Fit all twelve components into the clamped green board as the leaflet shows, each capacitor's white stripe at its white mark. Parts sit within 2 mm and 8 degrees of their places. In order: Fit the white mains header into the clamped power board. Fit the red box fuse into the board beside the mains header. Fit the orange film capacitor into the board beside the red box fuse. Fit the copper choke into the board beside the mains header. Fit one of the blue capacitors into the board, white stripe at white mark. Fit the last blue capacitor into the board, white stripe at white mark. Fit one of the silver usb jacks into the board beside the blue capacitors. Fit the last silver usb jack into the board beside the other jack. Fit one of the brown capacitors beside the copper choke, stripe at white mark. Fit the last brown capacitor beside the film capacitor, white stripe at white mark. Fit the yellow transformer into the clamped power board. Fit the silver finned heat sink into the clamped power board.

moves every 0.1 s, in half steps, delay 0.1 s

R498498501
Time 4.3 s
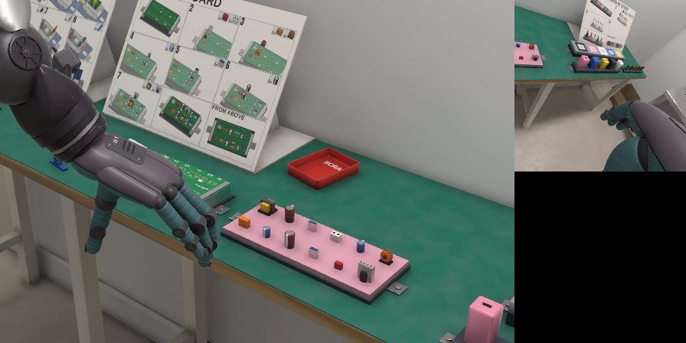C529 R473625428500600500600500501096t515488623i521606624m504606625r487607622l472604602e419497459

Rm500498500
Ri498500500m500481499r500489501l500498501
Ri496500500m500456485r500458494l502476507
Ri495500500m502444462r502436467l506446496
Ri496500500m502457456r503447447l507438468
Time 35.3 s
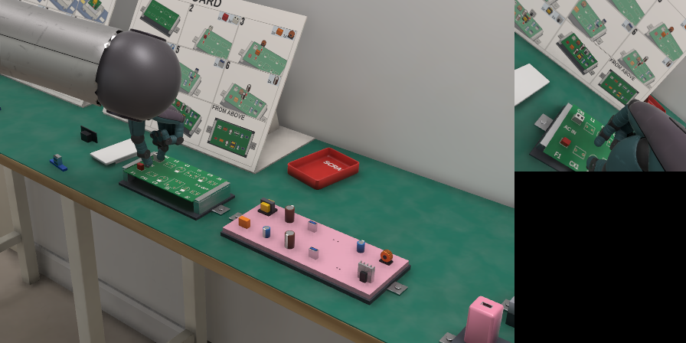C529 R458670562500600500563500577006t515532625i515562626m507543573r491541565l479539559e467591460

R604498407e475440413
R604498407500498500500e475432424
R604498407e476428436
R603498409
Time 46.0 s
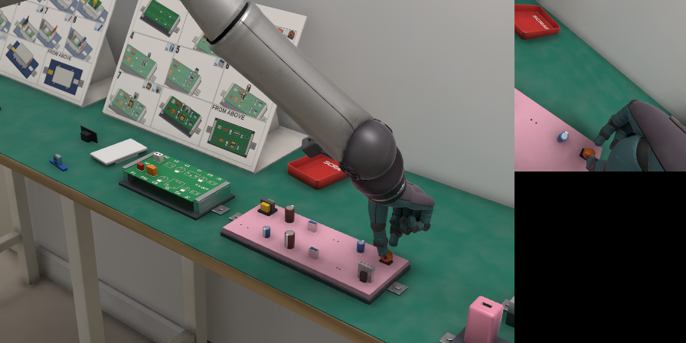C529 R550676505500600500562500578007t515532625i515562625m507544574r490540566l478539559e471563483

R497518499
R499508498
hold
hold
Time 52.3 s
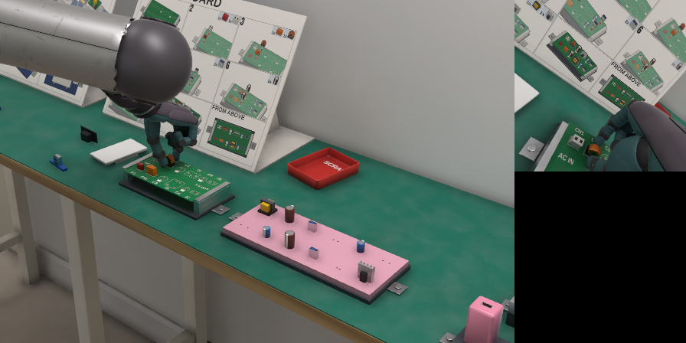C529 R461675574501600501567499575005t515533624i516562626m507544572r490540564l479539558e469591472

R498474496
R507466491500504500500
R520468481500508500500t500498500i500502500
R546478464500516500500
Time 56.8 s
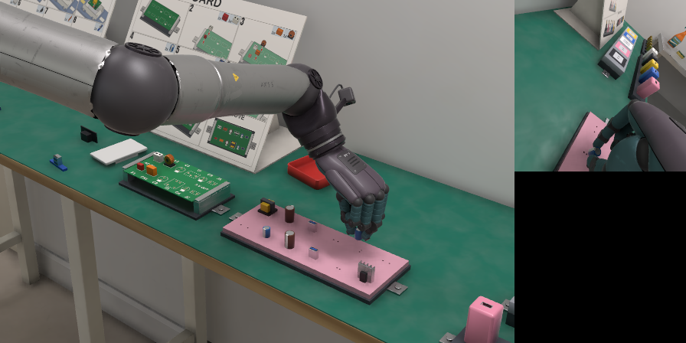C529 R540674512500600500580500440003t515533624i516558626m506544572r490541563l478540557e466594459

R438492533500418500500e477478425
R424496541500404500500e474474422
R413498545500394500500e469474422
R408498549502390499500
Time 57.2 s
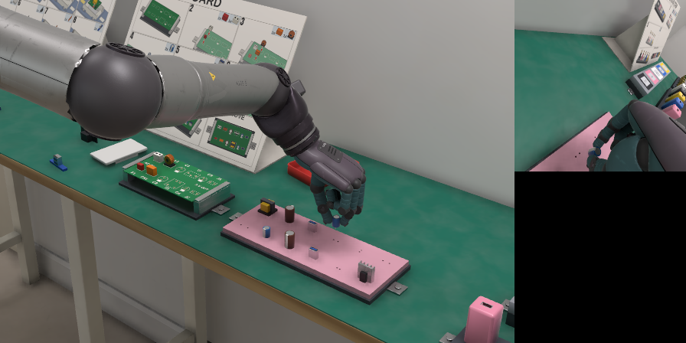C529 R530672518500600499599500485003t515533624i516558626m506544572r490541563l478540557e463590448

R406498550502390499500
R407500552502390499500
R407500552502390499500
R410498549503392501500
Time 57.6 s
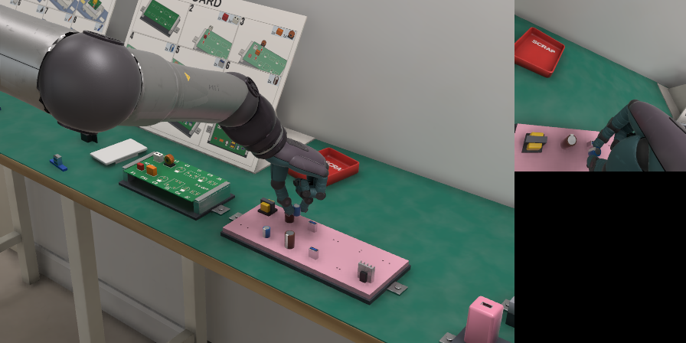C529 R516672526501600500592499539003t515533624i516558626m506544572r490541563l478540557e459584438

R426498540503410501500
R447496529502434499500e525404555
R462496523502450499500e521426554
R467496520502458499500e515446546
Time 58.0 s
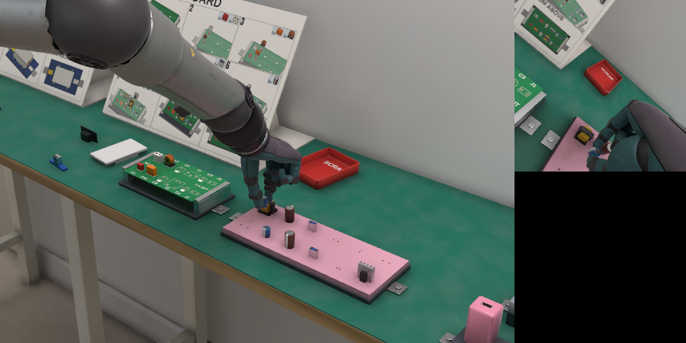C529 R503672533501600500556499583003t515533624i516558626m506544572r490541563l478540557e462568442

R469498519500460500500e505494513
R462498523500452500500
R449498528500438500500
R436498533503426501500
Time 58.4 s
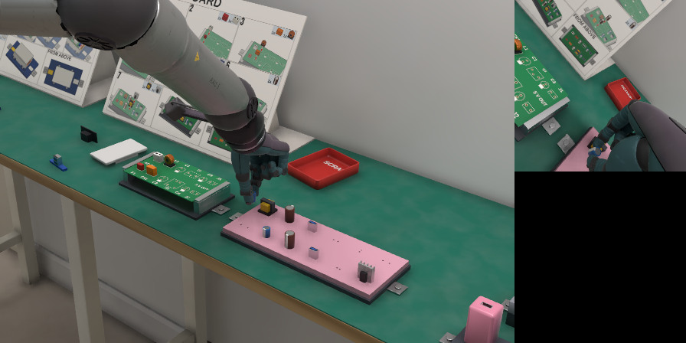C529 R499672536501600500538499593003t515533624i516558626m506544572r490541563l478540557e463565446

R424496541503412501500
R418496547503400501500e497604514
R412498550502392499500e510586544
R412498550502390499500e521562567
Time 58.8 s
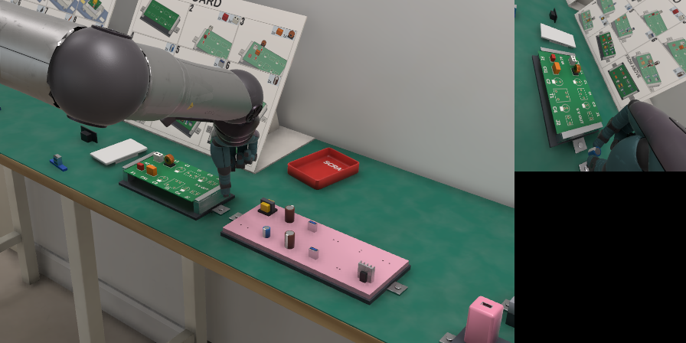C529 R485672544500600501485499599003t515533624i516558626m506544572r490541563l478540557e461583441

R421498544502396499500e526540578
R431500537501408502500e526528582
R449502528501430502500
R464506517501452502500
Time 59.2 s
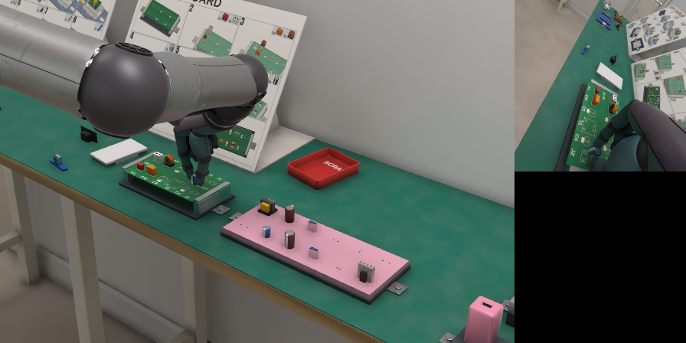C529 R473672551499600501433498575003t515533624i516558626m506544572r490541563l478540557e464592452

R480506508500472500500
R491506504
R497504499500496500500
hold
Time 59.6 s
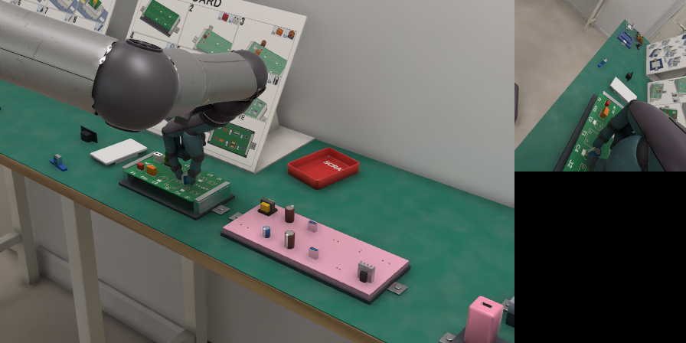C529 R470673553499600501422498562003t515533624i516558626m506544572r490541563l478540557e466593459

hold
hold
R497502499500492500500
R497504499500486500500
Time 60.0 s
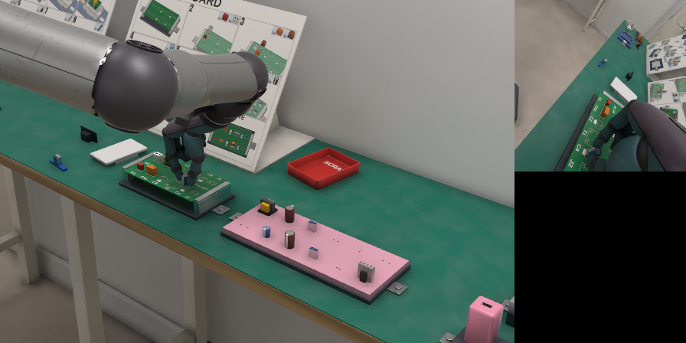C529 R470673553498600501422498563003t515533624i516558626m506544572r490541563l478540557e466594459

R497508499500486500500
R497510499
R497508499500496500500
hold
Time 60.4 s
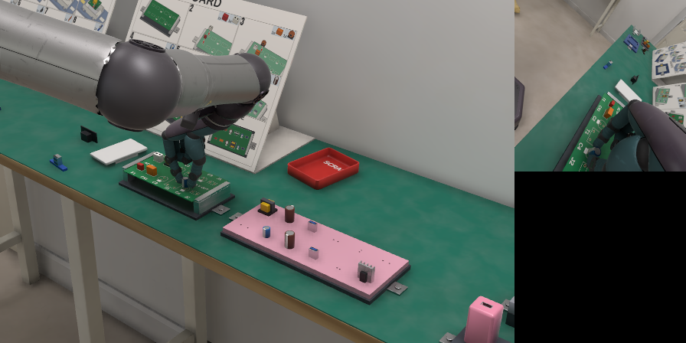C529 R470675553498600501418498557003t515533624i516558626m506544572r490541563l478540557e467594461

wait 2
R499500498
Rt499502499i500498499m500500499r500500499l501500499
R499502498t500501500i500499500l500500499
Rt500499500i500501500m500500501r500500501l500500501
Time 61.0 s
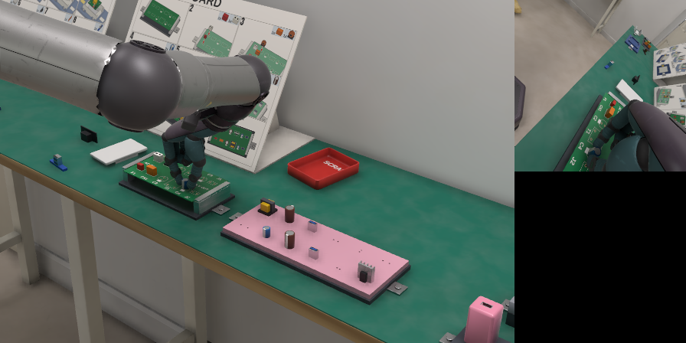C529 R470675553498600501418498557003t515533624i516558626m506544571r490541563l479540557e467595462

Rt501497500i500503500m500500501r500500501l500500501
Rt500496500i499504500
Rt500497500
Rt500499500i499504500r500500501
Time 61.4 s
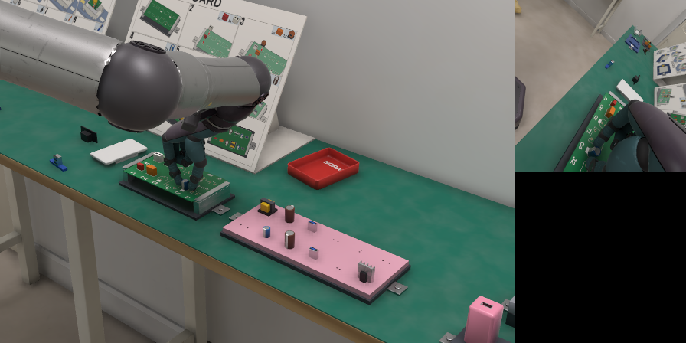C529 R470676553498600501418498557007t515530624i516560626m506544572r490541564l478540558e467595462

Rt500501500m500500501l500500501
R497496499r500500502
R497486499i500501500m500500502
R498474496i500501500r500499501l501500501
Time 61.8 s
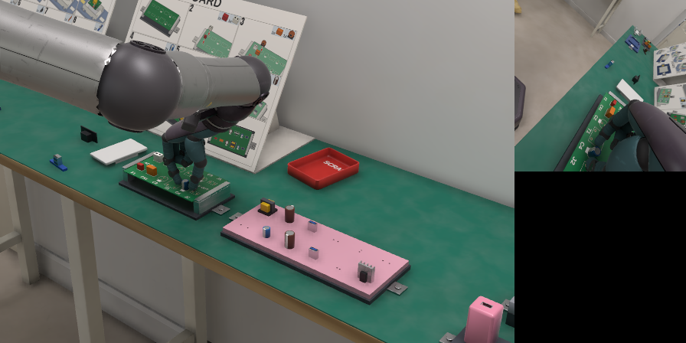C529 R470675553498600501418498557009t515530624i515563626m506544573r490541565l478540559e467595462

R503466492500506500500
R510468487500516500500t500499500l501499501e495488472
R524476475499536498500e487490449
R538488462499558498500m500499500
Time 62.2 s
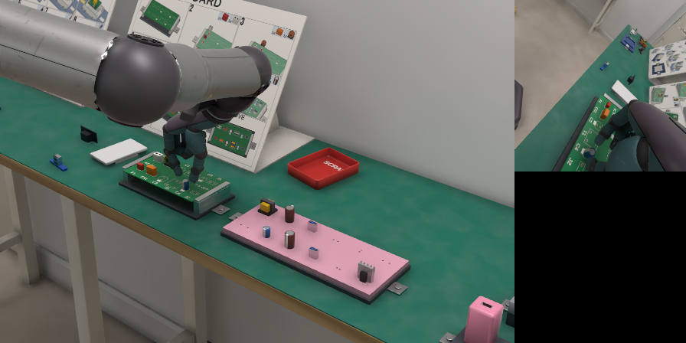C529 R471671552498600501421498561009t515530624i515563625m506544574r490540566l479539560e467592460

R556494448499578498500
R567498437500594500500e463478401
R575498430500602500500e459472402
R578498426500606500500e461458412
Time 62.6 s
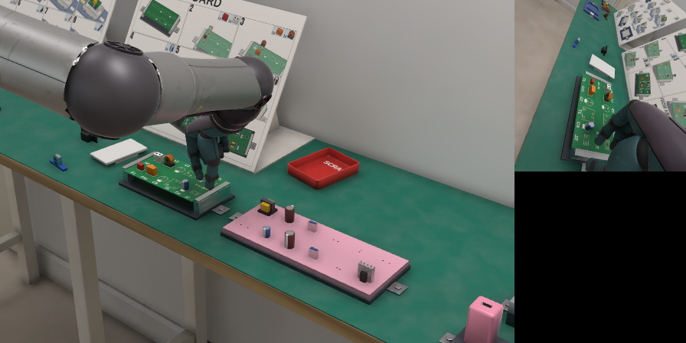C529 R479670545499600501448499585009t515529624i515563625m506543575r490540566l479539560e463590447

R580498427499608498500e469436431
R578498428499606498500
R566498440501592497500
R553498452502574499500
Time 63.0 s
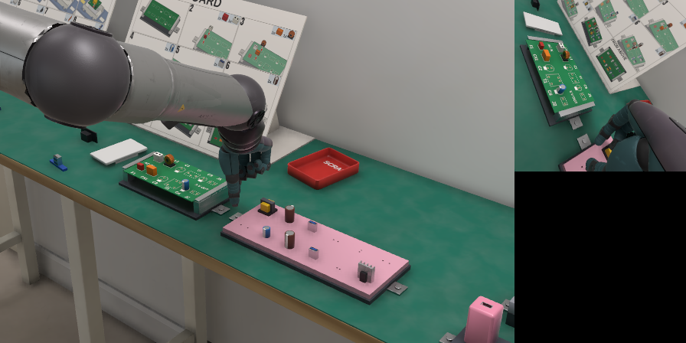C529 R493670532500600500514500599009t515529624i515563625m506543575r490540566l479539560e457580434

R540500461500562500500e528356573
R534504466500554500500e542324643
R530502472500548500500e539320696
R533498475500544500500e524364692
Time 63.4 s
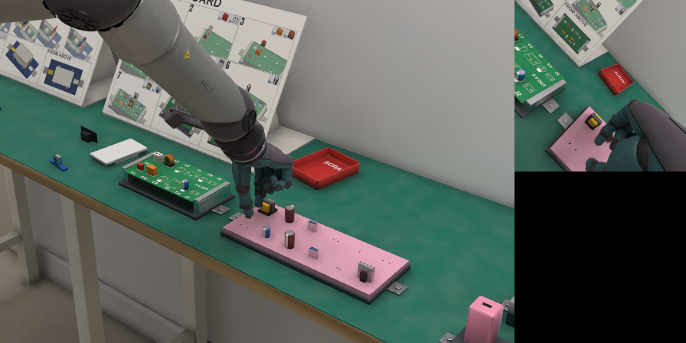C529 R499671526499600500544500590009t515529624i515563625m506543575r490540566l479539560e461558443

R530496479499532498500
R519498483499520498500
R509500490499510498500
hold
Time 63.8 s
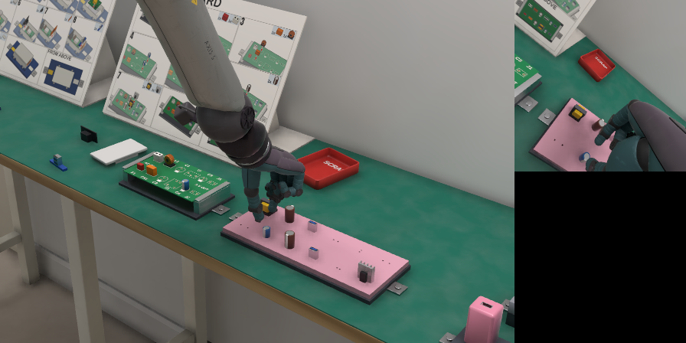C529 R504671523499600500561500579009t515529624i515563625m506543575r490540566l479539560e464541468

hold
hold
hold
R497514499
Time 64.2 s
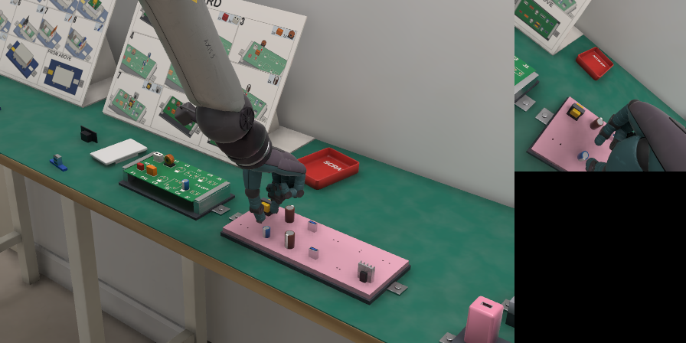C529 R505671522500600500563500578009t515529624i515563625m506543575r490540566l479539560e464540470

R496530500
R496540500
R497540499
R498530496
